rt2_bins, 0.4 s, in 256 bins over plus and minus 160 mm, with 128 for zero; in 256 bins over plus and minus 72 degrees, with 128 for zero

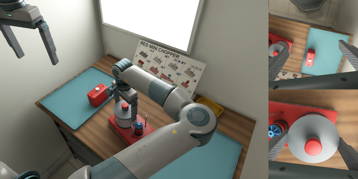R 551 -268 117, 0 0 -100, 55 83 0, 118. L 435 -1 461, 0 0 -100, 0 100 0, 128. Camera 48 -456 803, 68 19 -71, 27 -96 0

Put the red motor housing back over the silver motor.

0 128 128 129 129 128 128 0 128 128 128 128 128 128 0
